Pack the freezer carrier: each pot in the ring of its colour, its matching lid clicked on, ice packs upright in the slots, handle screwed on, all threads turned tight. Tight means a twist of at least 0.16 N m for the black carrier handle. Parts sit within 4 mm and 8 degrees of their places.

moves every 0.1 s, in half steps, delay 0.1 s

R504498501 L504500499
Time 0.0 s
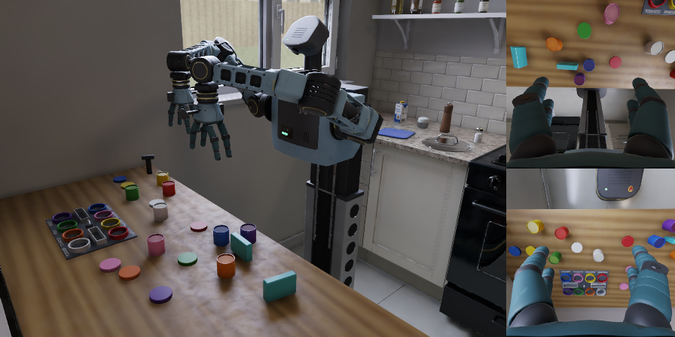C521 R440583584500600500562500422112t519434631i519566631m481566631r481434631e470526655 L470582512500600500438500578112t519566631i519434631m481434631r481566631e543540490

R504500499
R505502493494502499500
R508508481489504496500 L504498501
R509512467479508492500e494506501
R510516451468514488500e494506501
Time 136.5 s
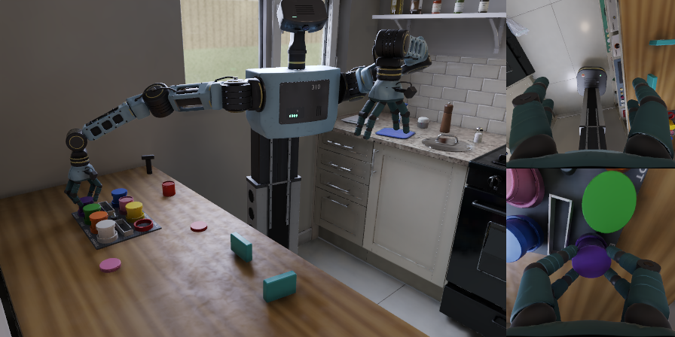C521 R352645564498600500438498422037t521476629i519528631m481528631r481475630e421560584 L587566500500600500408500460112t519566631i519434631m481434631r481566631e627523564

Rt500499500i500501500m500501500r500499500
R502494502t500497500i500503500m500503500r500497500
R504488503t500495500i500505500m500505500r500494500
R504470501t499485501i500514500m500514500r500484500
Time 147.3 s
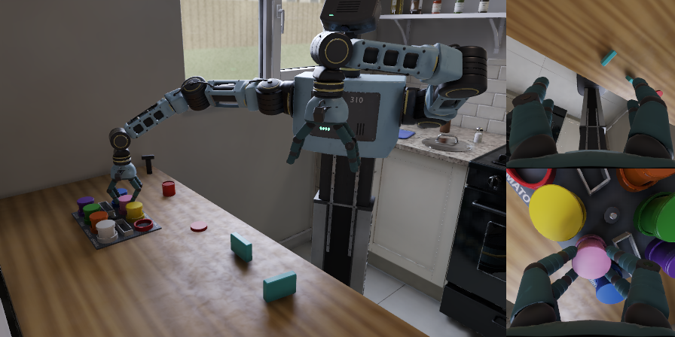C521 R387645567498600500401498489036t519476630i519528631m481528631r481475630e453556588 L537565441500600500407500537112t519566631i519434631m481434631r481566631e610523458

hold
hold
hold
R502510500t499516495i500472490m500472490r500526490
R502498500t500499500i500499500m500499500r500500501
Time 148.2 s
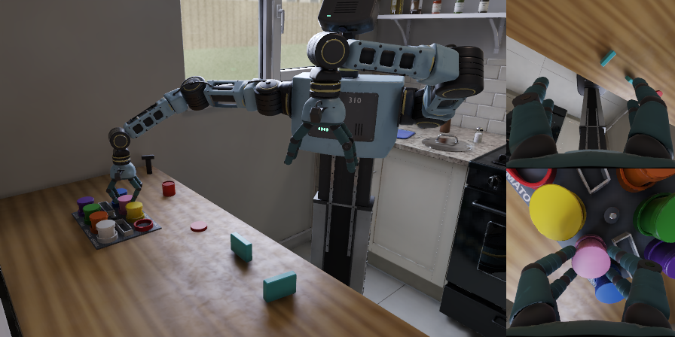C521 R387644567499600500401499488042t520473629i519531631m481531631r481471630e453555589 L536566441501600500407501537112t519566631i519434631m481434631r481566631e610523458

R530460532i500506500m500507500
R551476561t499496501i500502500m500502500r500496500
R565488584e549472573
R572494592
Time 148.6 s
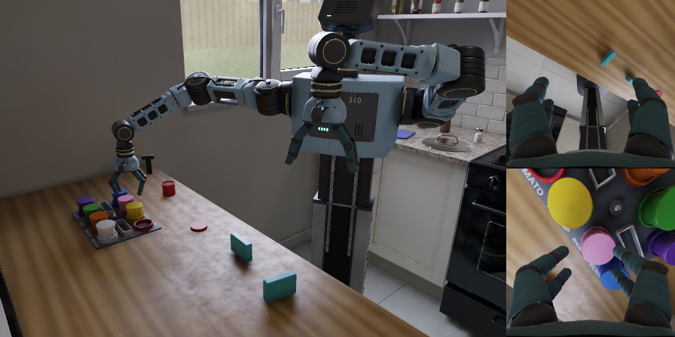C521 R391639571498600500401498488061t519462631i519539631m481539631r481462630e457551597 L536566441500600500407500537112t519566631i519434631m481434631r481566631e611523458

R574498592498500498500
R574500592
R574500592
R572500590
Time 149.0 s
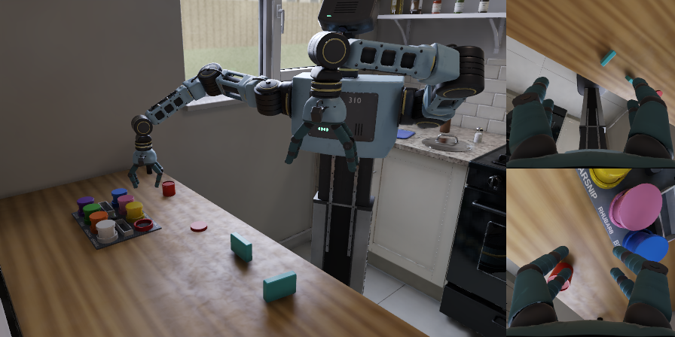C521 R403638588498600500401498488060t519462631i519538631m481539631r481462630e468545609 L536565441500600500407500537112t519566631i519434631m481434631r481566631e610523458

R565500582500500498500 L504500501
R555504570
R537508548
R521512527
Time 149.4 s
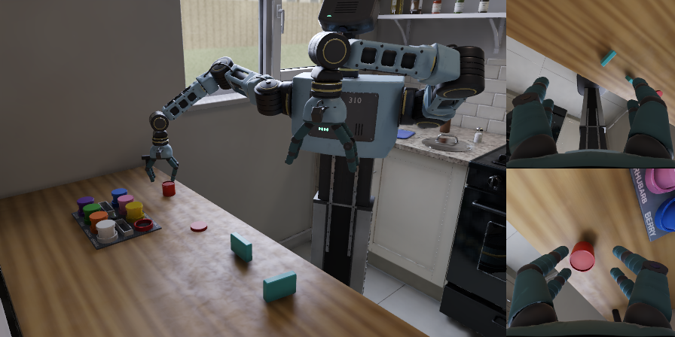C521 R414639603499600500401499488060t519462631i519538631m481539631r481462630e478541617 L537566441500600500407500537112t519566631i519434631m481434631r481566631e610523458

R510510510500500498500
hold
hold
hold
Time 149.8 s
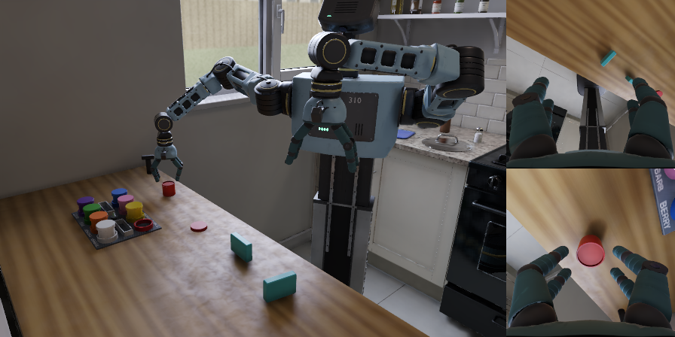C521 R417641606500600500401500488060t519462631i519538631m481539631r481462630e479542618 L536566441500600500407500537112t519566631i519434631m481434631r481566631e610523458

R504520503t500505500i500495500m500495500r500505500
R502540500
R502546500t500505500i500495500m500495500r500505500
R502536500t500505500i500495500m500495500r500505500
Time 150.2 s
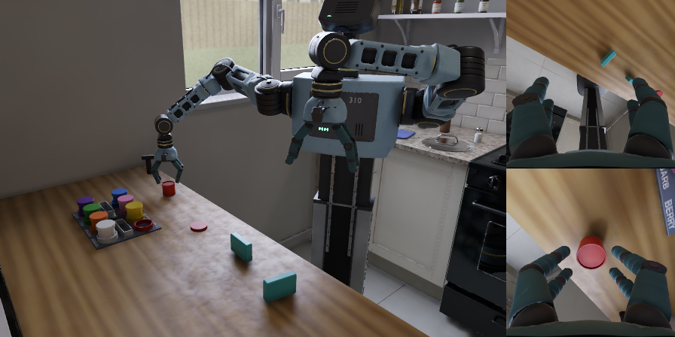C521 R417644607500600500401500488054t519465631i519536631m481536631r481465631e478543617 L537566441500600500407500537112t519566631i519434631m481434631r481566631e610523458

R502518500t500505500i500495500m500495500r500505500
R504506501t500505500i500495500m500495500
Rt500505500i500495500m500495500r500504500
Rt500505500i500495500m500495500r500504500
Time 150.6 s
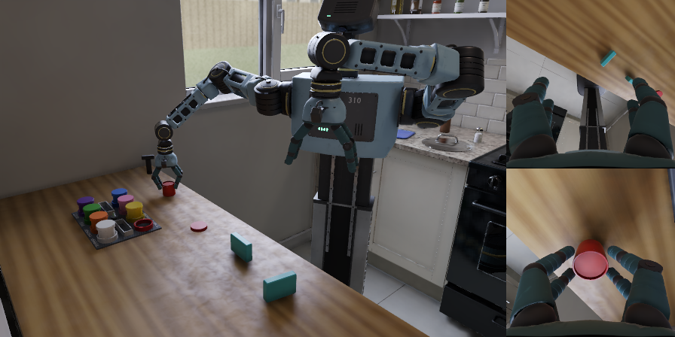C521 R417649606500600500401500488044t519471631i519531631m481531631r481470631e476545616 L536566441500600500407500537112t519566631i519434631m481434631r481566631e610523458

Rt500505500i500495500m500495500r500504500
Rt500505500i500495500m500495500r500504500
Rt500501500i500495500m500501500r500504500
R502496500i500501500m500501500r500504501
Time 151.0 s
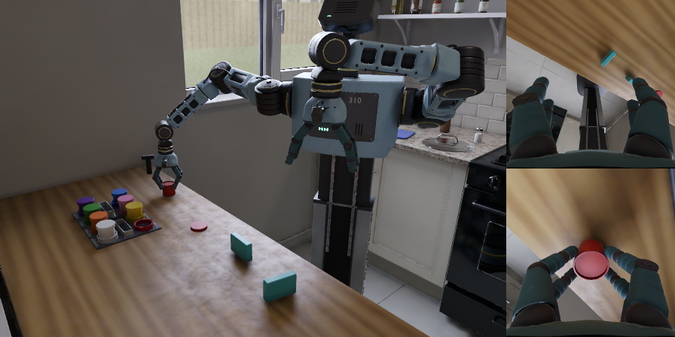C521 R417649606500600500401500488034t519476631i519526631m481526631r481474631e476545616 L536566441500600500407500537112t519566631i519434631m481434631r481566631e610523458

R502484498t500503499i500497499m500496499r500502500
R501466494t500508498i500491498m500488497r500507498
R500444480t500512497i500483495m500482495r500513496
R500428461t500512496i500482495m500481495r500515495
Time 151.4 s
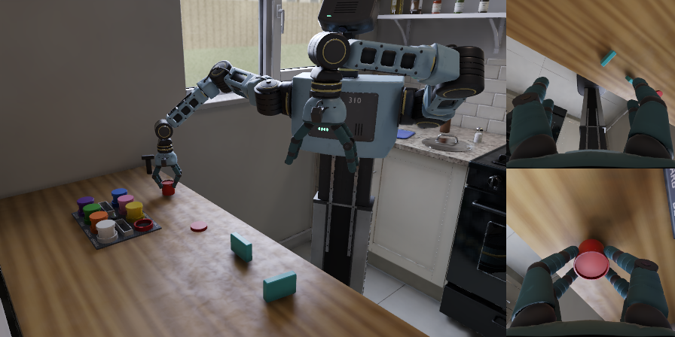C521 R417646606500600500401500488033t519477631i519525631m481526631r481475631e477544617 L536566441501600500407500537112t519566631i519434631m481434631r481566631e610523458

R496424436i500484495e505472497
R492430415m500483495e494480491
R489442400
R489454392
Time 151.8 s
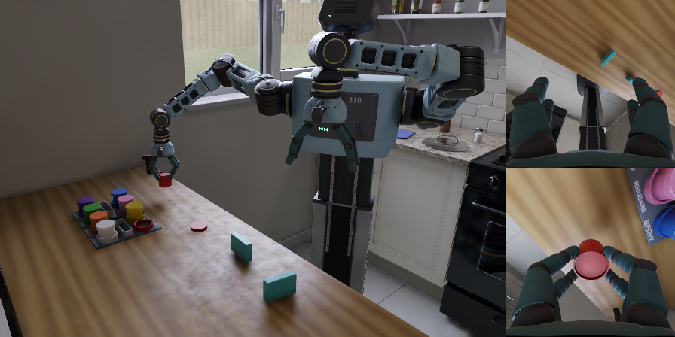C521 R416634596499600500401499488030t519478631i519524631m481525631r481476631e478539616 L537566441500600500407500537112t519566631i519434631m481434631r481566631e610523458

R488466387
R488474384
R489482382
R489490382
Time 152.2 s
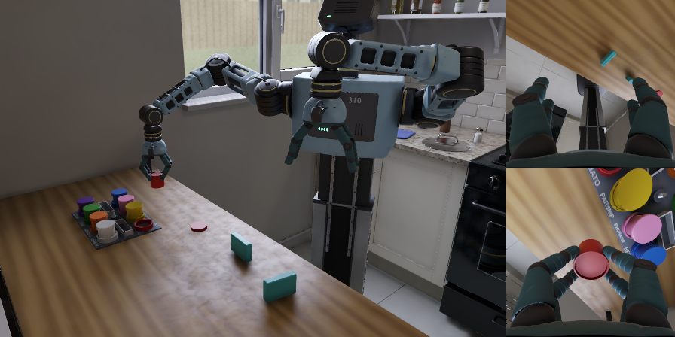C521 R413627576500600500401500488030t519478631i519524631m481525631r481476631e472538611 L536566441501600500407500537112t519566631i519434631m481434631r481566631e610523458

R489498382
R489506382
R488518384
R489532392
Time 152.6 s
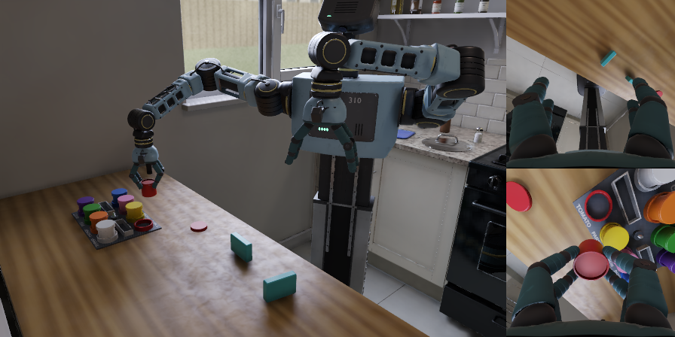C521 R411626554500600501401500488030t519478631i519524631m481525631r481476631e463542602 L536566441500600500407500537112t519566631i519434631m481434631r481566631e610523458

R493548421
R497560453
R502554482
R503540496
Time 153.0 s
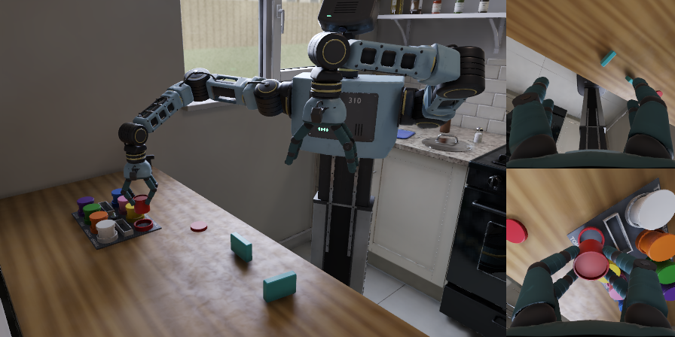C521 R409635538500600500401500488030t519478631i519524631m481525631r481476631e455549592 L536566441500600500407500537112t519566631i519434631m481434631r481566631e611523458

R504520503
hold
hold
hold
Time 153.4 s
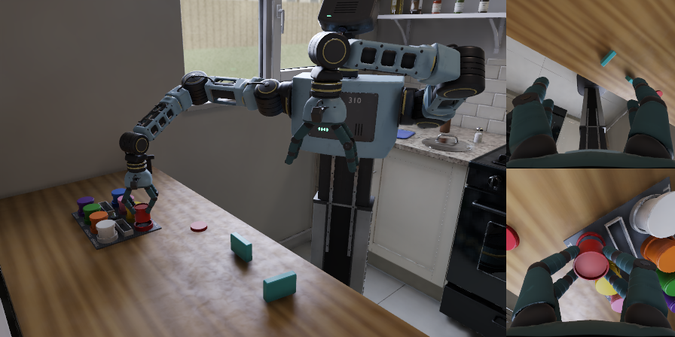C521 R409640537500600500401500488030t519478631i519524631m481525631r481476631e454551590 L536566441500600500407500537112t519566631i519434631m481434631r481566631e611523458

R502506500498500500500
R502516500496500501500
R504526501
R504528503
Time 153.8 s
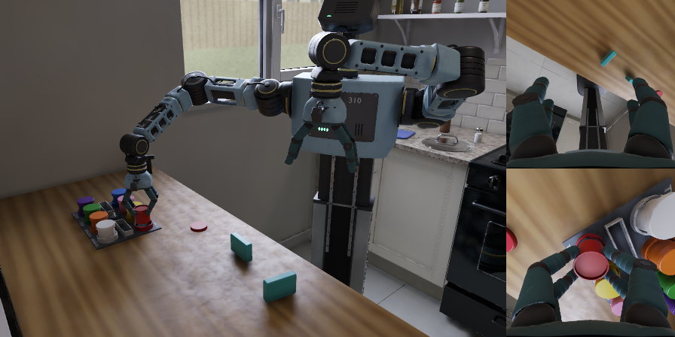C521 R409642537500600498401499488030t519478631i519524631m481525631r481476631e454551590 L536566441500600500407500537112t519566631i519434631m481434631r481566631e611523458

R504524501
R504518501
hold
R502502502
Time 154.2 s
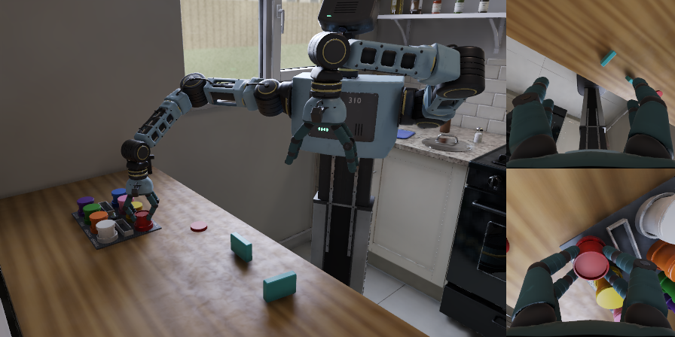C521 R409647537500600498401499488030t519478631i519524631m481525631r481476631e453552588 L536566441500600500407500537112t519566631i519434631m481434631r481566631e611523458

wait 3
Rt499508498i501488496m501487496r501511496
R502494500t500503499i500496499m500496499r500504499
Rt500499500i500501500m500501500r500499500
R502488502t500497500i500503500m500503500r500497500
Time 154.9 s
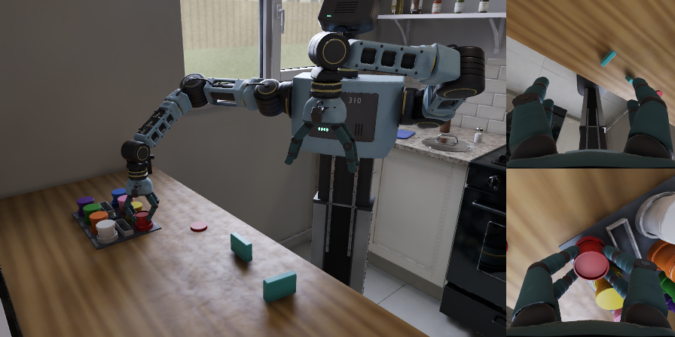C521 R409647537499600498401499488032t519477631i519524631m481526631r481476630e453552588 L536566441500600500407500537112t519566631i519434631m481434631r481566631e610523458

R504472503t500495500i500505500m500505500r500495500
R510456502t500482500i500517500m500517500r500482500
R541450500500496500500t499482500i500516500r500483500
R575458501500490500500t499487500i500512500m500511500r500488500e523472539
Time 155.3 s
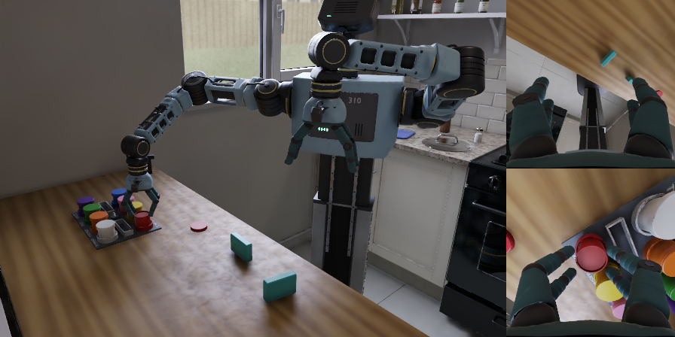C521 R410642537499600498401499488052t519466631i519534631m481535631r481466631e454551590 L536566441501600500407500537112t519566631i519434631m481434631r481566631e611523458

R604472500502486498500t499496500e526472542
R618486501502484498500e525476538
R622498502502484498500
R622508502500484498500
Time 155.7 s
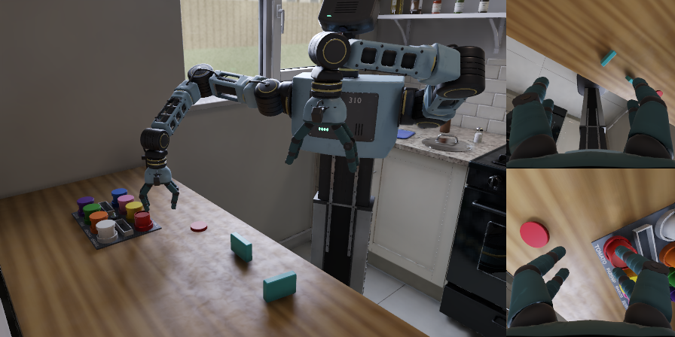C521 R427637537499600499402499480068t518458631i519542631m481542631r481458631e458546597 L537566441500600500407500537112t519566631i519434631m481434631r481566631e610523458

R620520501500484498500
R614530500500484498500
R598542501500484498500
R573550500500484498500
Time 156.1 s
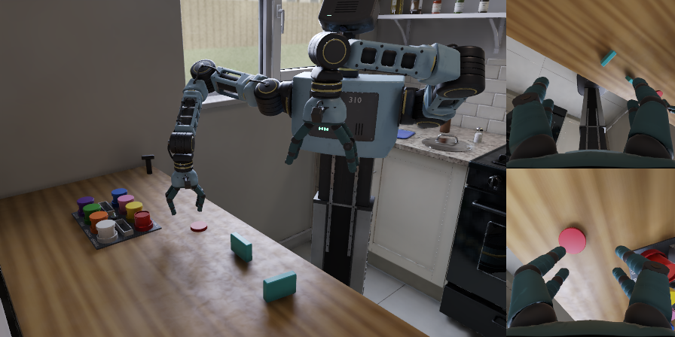C521 R448641538499600499405499470068t518458631i519542631m481542631r481458631e460542600 L537566441500600500407500537112t519566631i519434631m481434631r481566631e610523458

R545546501500488498500
R522536502500492498500
R508520502
hold
